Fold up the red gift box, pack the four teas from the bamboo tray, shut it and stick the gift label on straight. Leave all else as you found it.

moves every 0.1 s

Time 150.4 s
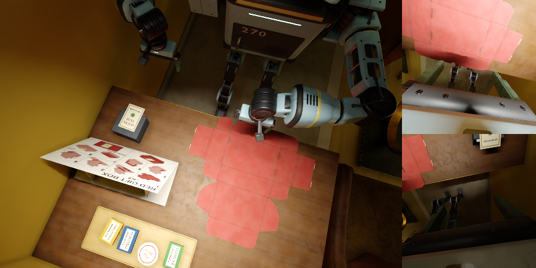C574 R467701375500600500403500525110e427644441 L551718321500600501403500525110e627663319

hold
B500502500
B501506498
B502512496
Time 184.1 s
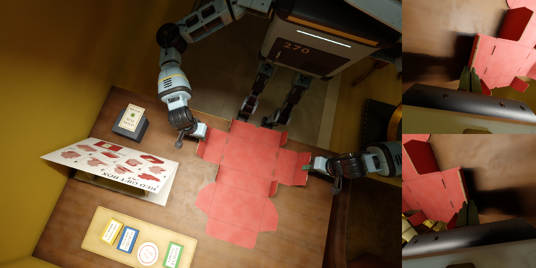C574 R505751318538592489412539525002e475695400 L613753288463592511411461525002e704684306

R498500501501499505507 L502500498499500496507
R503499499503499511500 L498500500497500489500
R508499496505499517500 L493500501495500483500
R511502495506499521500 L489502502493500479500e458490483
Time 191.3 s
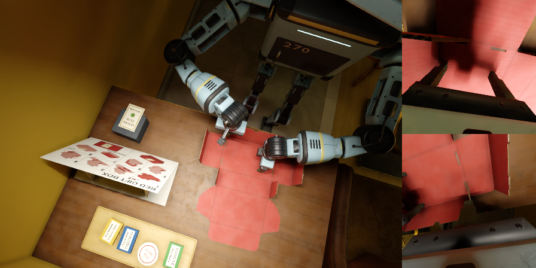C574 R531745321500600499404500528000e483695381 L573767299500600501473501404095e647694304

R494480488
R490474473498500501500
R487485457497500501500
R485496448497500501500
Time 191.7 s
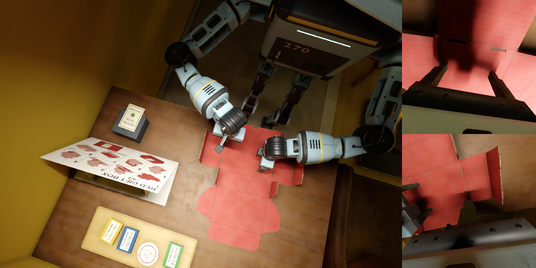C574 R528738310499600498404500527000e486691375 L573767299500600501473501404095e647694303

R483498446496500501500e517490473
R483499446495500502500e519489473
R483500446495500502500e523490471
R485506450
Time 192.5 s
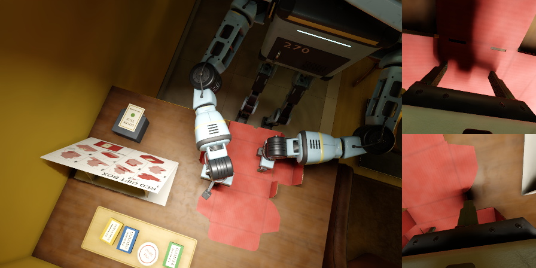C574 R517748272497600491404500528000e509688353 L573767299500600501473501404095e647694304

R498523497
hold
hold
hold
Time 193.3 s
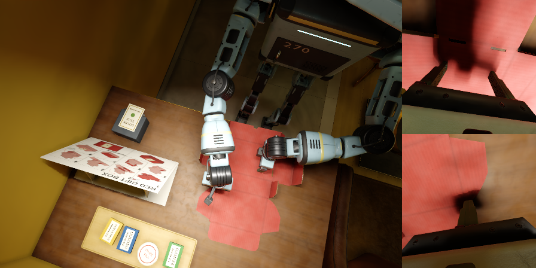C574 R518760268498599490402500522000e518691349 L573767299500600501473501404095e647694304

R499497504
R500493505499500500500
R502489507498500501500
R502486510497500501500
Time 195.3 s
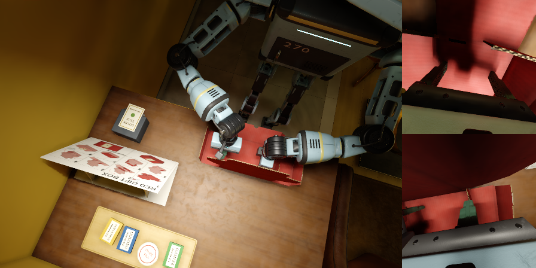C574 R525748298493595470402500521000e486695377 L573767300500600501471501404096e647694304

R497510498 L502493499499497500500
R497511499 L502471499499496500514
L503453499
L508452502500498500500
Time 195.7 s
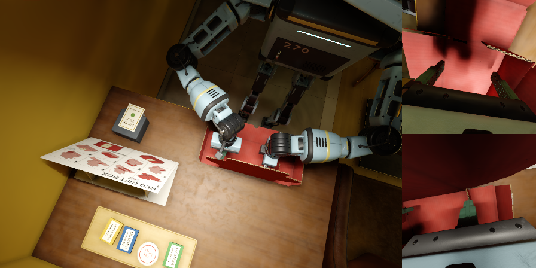C574 R525748298493595470402500521000e485695378 L574756300500600500474500403110e650689301

L515456505
L521461509
L530476516
L536493520e532494495
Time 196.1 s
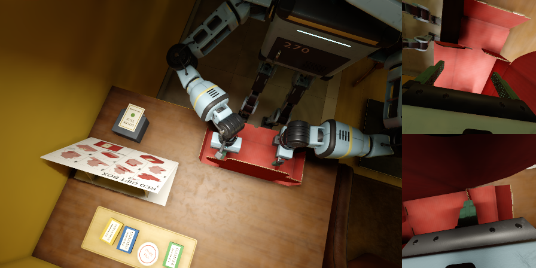C574 R525748298493595470402500521000e485695378 L583739305499600500476499403110e660681297

L529516516
L517530510
L507524505
L501509501
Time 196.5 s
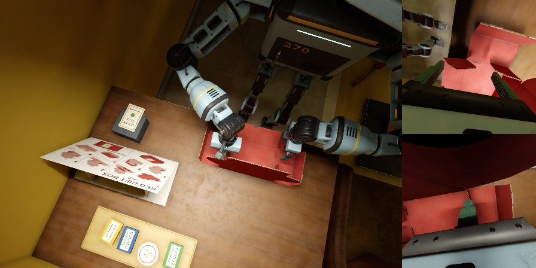C574 R525748298493595470402500521000e485695378 L592746310500600500476500403110e667684298

hold
L500502499
hold
hold
L499502498
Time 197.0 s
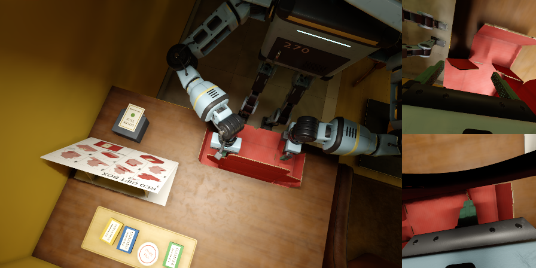C574 R525749298493595470402500522000e485695378 L592747310500600500476500403110e668685298

hold
hold
hold
L499502493
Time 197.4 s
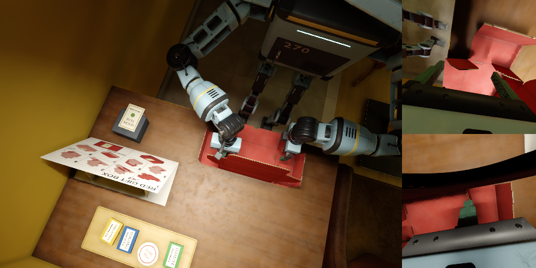C574 R525749298493595470402500522000e485695378 L592747310500600500476500403110e667685298

L497502486500501500500
L497502485
L496501488
L495500485
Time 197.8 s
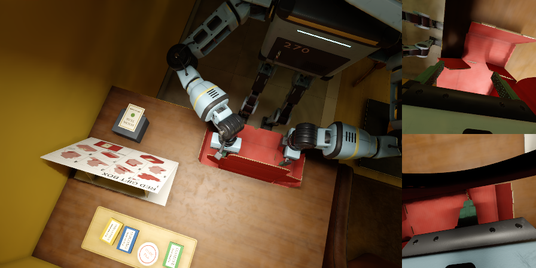C574 R525749298493595470402500522000e485695378 L591747304500600500475500403110e667684298

L494498480
L493500477
L493502477499500500491
L493505479
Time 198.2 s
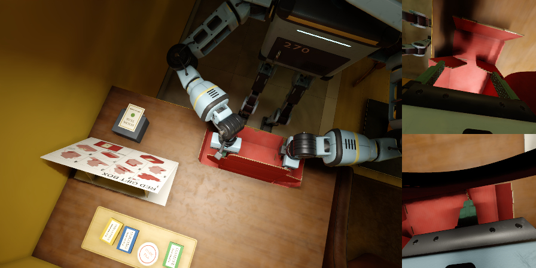C574 R525749298493595470402500522000e485695378 L588746295500600501474501403102e665683297

L494507483498500500460
L495509489497499501464
L497511495497499501464
L499512498
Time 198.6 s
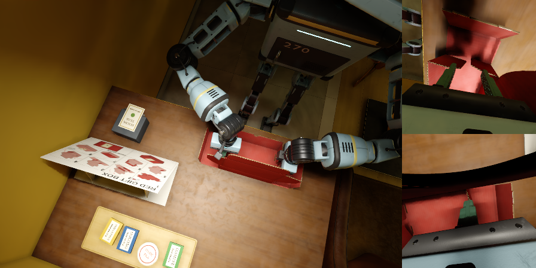C574 R525749298493595470402500522000e485695378 L587748292500600500475499403052e663683297

L499512500498500500486
L499512501
L500513501
hold
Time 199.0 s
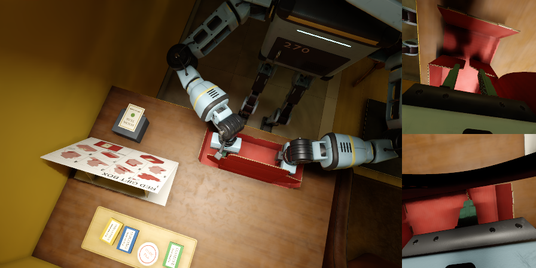C574 R525749298493595470402500522000e486695378 L587750291499600498475498403043e663684298

L501511503
hold
hold
R498495500500500500540 L501512504499500500500
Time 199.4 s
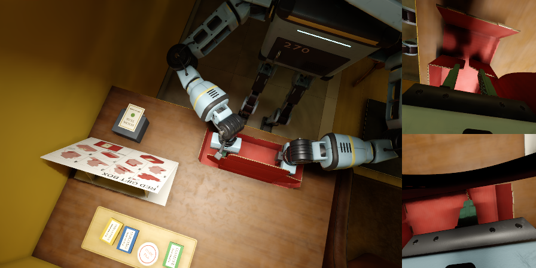C574 R525749298493595470402500522000e485695378 L586751291499600498475498403043e663684298

R497483501501500499540 L501514504498500500500
R495478504505501496540 L502513503498500500500
R494482511510501492540 L502513504
R491487515512501490540
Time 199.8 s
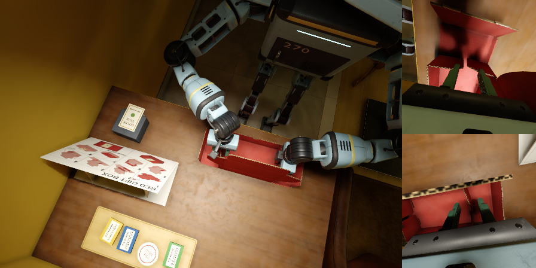C574 R522740302500598480403505523048e483692378 L586751291498600495476494403043e663685298

R490491517513501489540
R487494517512501489540
R483496514509500490540
R480503511505500492500
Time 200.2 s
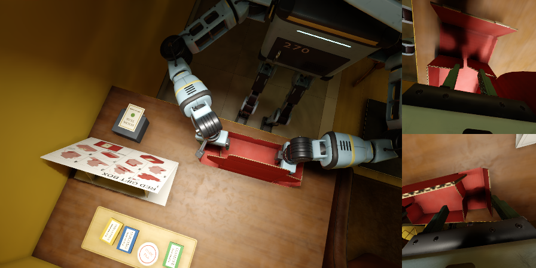C574 R516738308516599495405516525106e480690382 L586751291498600495476494403043e663685298

R480510508501500494500
R487519503500500496500
R496525500
R501518499
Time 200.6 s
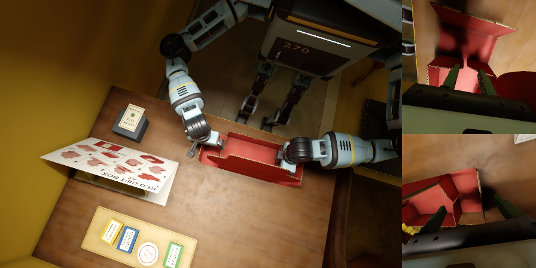C574 R511746310521598496406521525110e479693386 L586751291498600494476494403043e664685298

hold
hold
R509503497500499501500e502498495
R516508495500499503500
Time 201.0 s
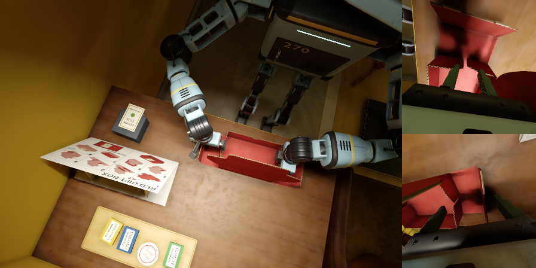C574 R514747309519598496405520524110e480693385 L586751291498600494476494403043e663685298

R514519495501499504500
R509530497502499505500
R506533498502500507500
R506530498501500507500
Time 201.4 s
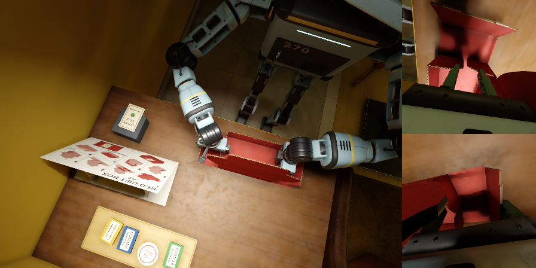C574 R518760308510599498404510524110e485697381 L586751291498600494476494403043e663685298

R506524498501500505500
R504517498501500504500
R504510499
R505504499500500501500
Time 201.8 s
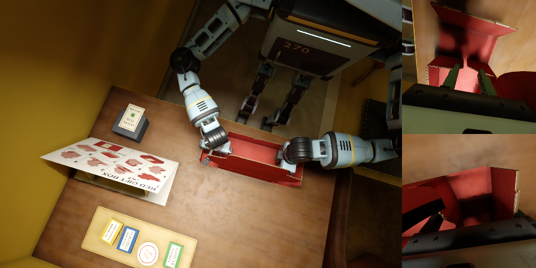C574 R519766308505600499403505525110e488700378 L586751291498600494476494403043e663685298

R505499499500500499500
R505493499499500496500
R505485499498500492500
R506480498497499489500
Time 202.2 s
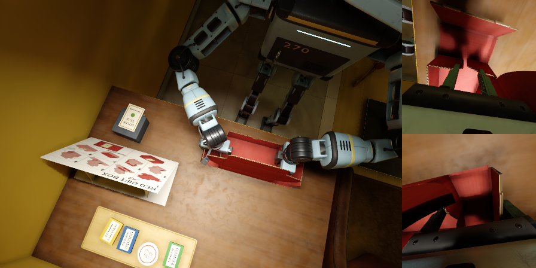C574 R520763307509600498404509525110e487700379 L586751291498600494476494403043e663685298

R508477498497499486500
R509475497496500484500
R511475497495500483500e491496511
R512476497495499481500e492497511
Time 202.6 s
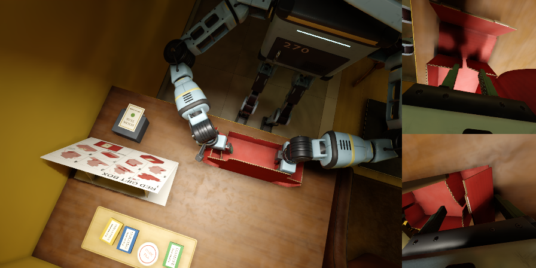C574 R522751307532594492409533524110e483698384 L586750290497600493476493403046e664684298

R512479496495499481500
R511482496495500482500
R510484496495500483500
R510485496496500484500
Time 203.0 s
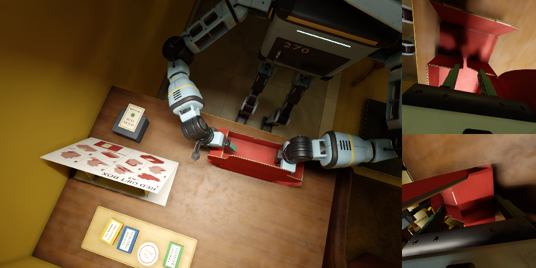C574 R526744306552584487419554521110e481699388 L586751291497600494475494403043e663685298

R512486496496500484500
R512489496496500484490
R511495497496500486500
R509501498497500490473
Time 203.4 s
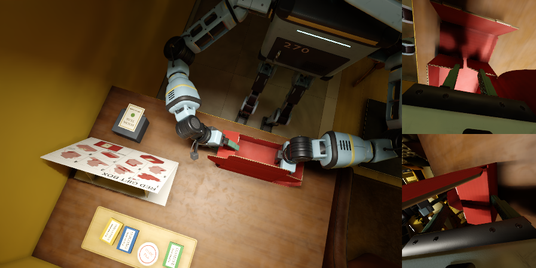C574 R530739305570569482433572517100e482702391 L586751291497600494475494403043e663685298

R506508498499499496500
R504511498501500502477
R501512498501502511500
R500512498501504518494
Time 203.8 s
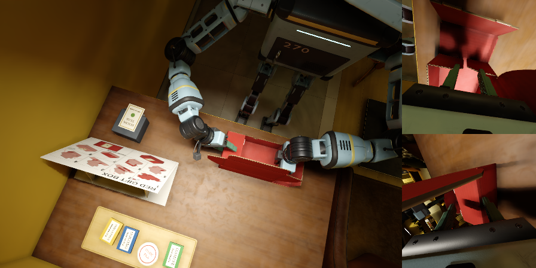C574 R532743304564574481428567518056e482703390 L586751291497600494476494403043e663685298

R499514498500505521500
R500510496497506522500
R499507496495506522500
R500508496495505521497
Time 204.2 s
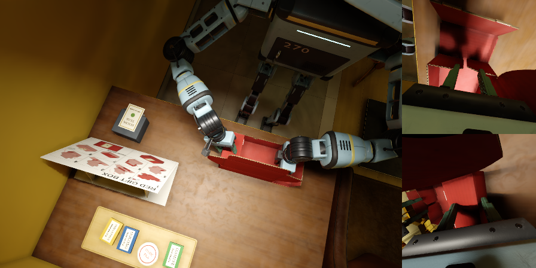C574 R531747303534590472411541523054e481700389 L586751291497600494475494403043e663685298

R500510496495504520500
R500512496494503520500e504499491
R500514496493502519500
R499515496494502518496
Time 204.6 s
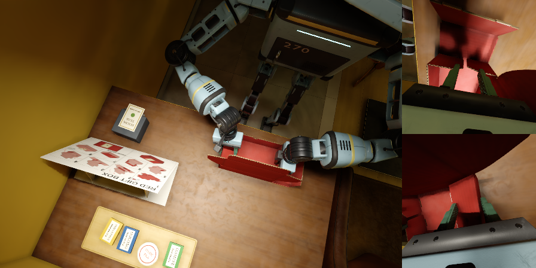C574 R531752302505592462404515524050e483700385 L586751291497600494475494403043e663685298

R499517497494502516500
R499518497493501514486
R496516499495500509500
R497515501499499503490
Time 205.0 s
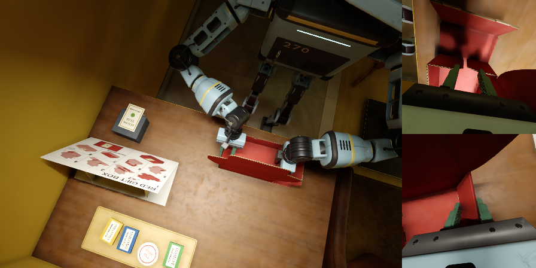C574 R529758302487588454403499525030e486704384 L586751291498600494475494403043e663685298

R494515502501499500487
R495515502502499499490
R495514502502500499490
R496512501502500499480
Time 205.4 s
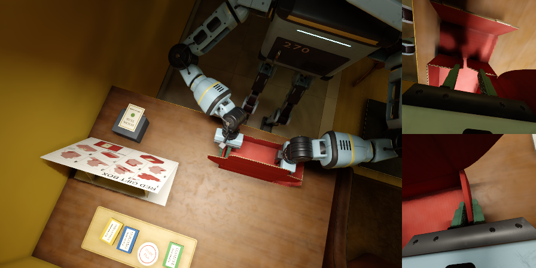C574 R527760302487588454403500525012e486704386 L586751291497600494475494403043e663685298

R497509501
hold
hold
hold
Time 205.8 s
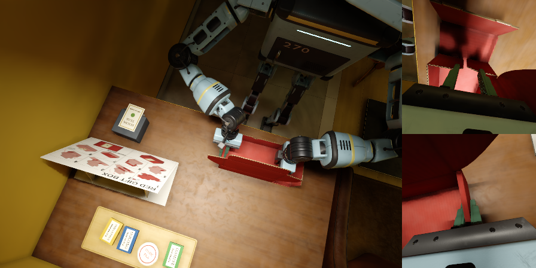C574 R527761302487588454403500525008e485704386 L586751291497600494475494403043e663685298

hold
hold
hold
hold
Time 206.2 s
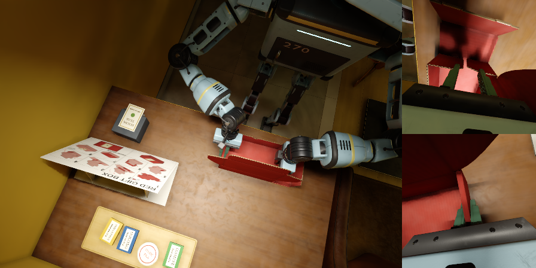C574 R527761302487588454403499525008e485704386 L586751291497600494475494403043e663685298

R501508500502499499509 L503507503
R501510501 L503501503
R500512501501499499509 L502495502
R499514501 L501490501
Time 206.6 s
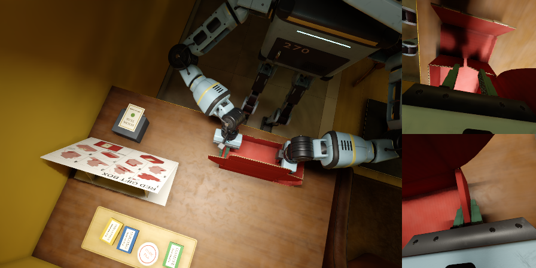C574 R527762302488588454403500525010e485705387 L587749292499600495475495403044e664684298

R499515502 L500491500
R499517502 L499498500
R499518502
R499518501501499500517
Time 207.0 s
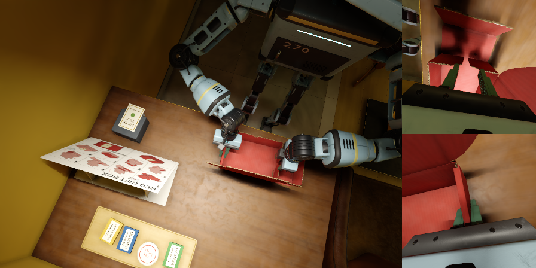C574 R527763302489589455403500525017e486705387 L587747292498600495475495403044e664683297

hold
R498516501
hold
hold
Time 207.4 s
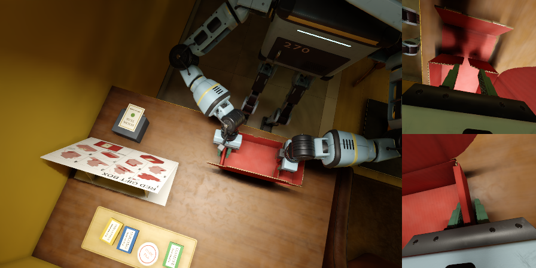C574 R527764302490589456403500524026e486705386 L587747292499600495475495403044e664683297

R496517500499500504500
R494518501499500506500
R495520501499500505500
R496521501
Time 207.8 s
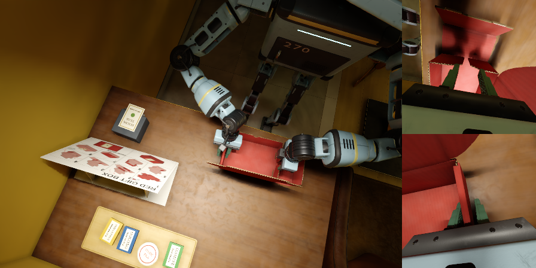C574 R527764303486589457403496524027e487705385 L587747292498600495475495403044e664683297

hold
hold
R497517500
R497513500497501502497
R498508499496501499500
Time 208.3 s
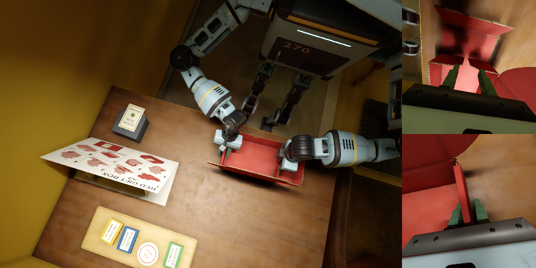C574 R527764303486590458403496523025e487705385 L587747292499600496475495403044e664683297

R500505499496501497500
R499505499496501499497 L500500499
hold
R498507500499501501497
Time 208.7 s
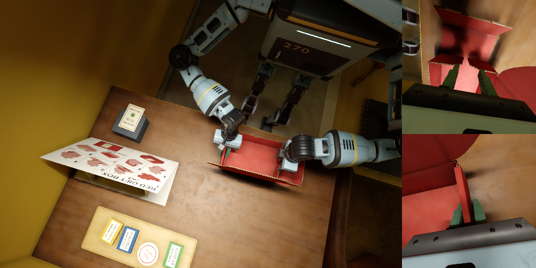C574 R527763302489589455403500524021e486706386 L587747292498600495475495403044e664683297

Re499499501
hold
R498507501499500501500
hold
hold
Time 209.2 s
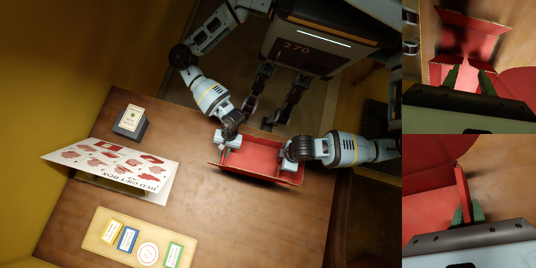C574 R527763302489589455403500524018e486705386 L587747292498600495475495403044e664683297

L500501503503499499522
L501502506505498498500
L501503505
L500505502
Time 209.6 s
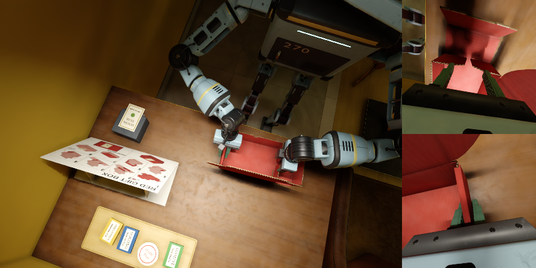C574 R527763302489589455403500524018e486705386 L587747293500600500477500403066e663683297

R499506501 L500508500
R499505501499499500500 L500510500500500500490
R499503501 L500508500
R499502501500500501482 L500508500
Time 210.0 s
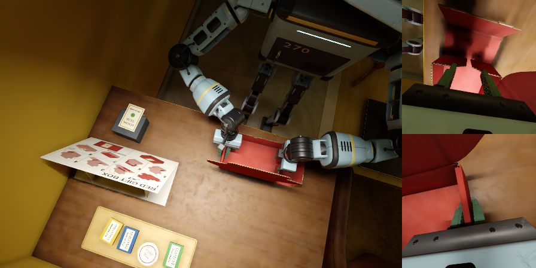C574 R527763302490589455403500523018e486705387 L587750293500600500477500403056e663684298

L500508500
hold
L500509501
hold
hold
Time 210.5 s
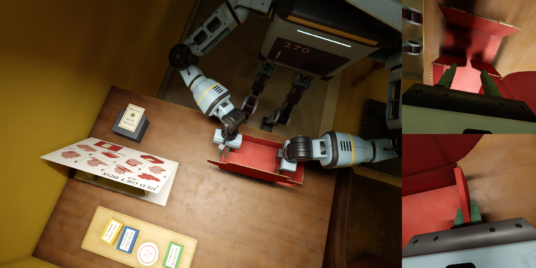C574 R527763302488589455403499524009e486705386 L587750293500600499477499403055e663685298

R500505500499499500505 L501509501
R500508500 L501509502
R500512500
R500516500
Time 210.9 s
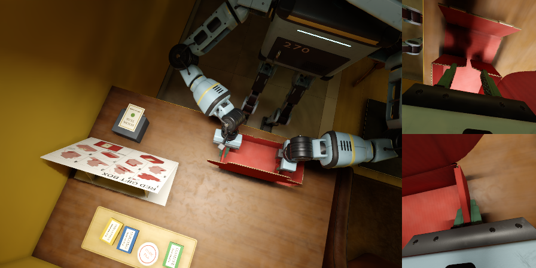C574 R527763302488589455403499524009e486705386 L587750293500600499477499403055e663684298

R500519500
R499522500
hold
R500522501500498499517
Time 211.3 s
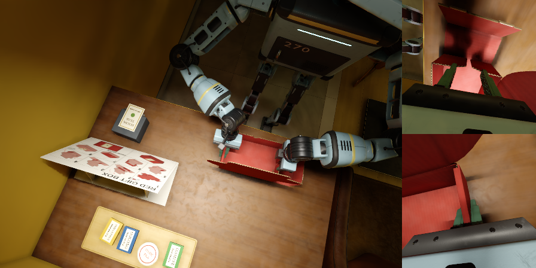C574 R527763302488588454403500525010e486706387 L587750293500600499477499403055e663685298

hold
R499520501
R498519500499499501500
hold
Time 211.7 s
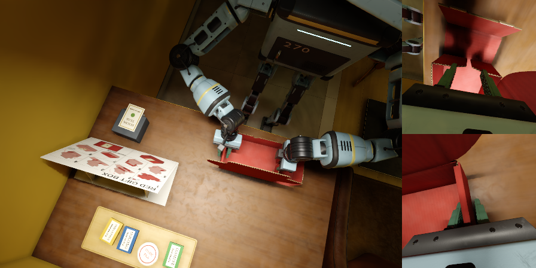C574 R527764303490590457403501523026e486705386 L587750294500600499477499403055e663685298

R496519500498499504500
R494520500499500507500
R495521500
R496522499497500503500
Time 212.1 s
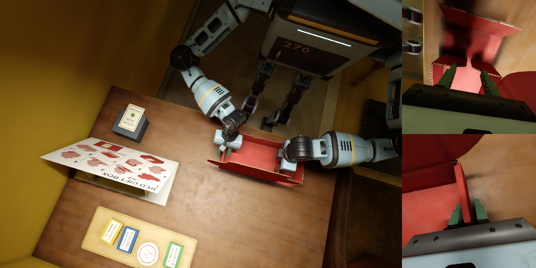C574 R527764303487590458403496523026e487705385 L587750294500600499477499403055e663685298

hold
hold
hold
R498515499497501499500 L504498501501508499540
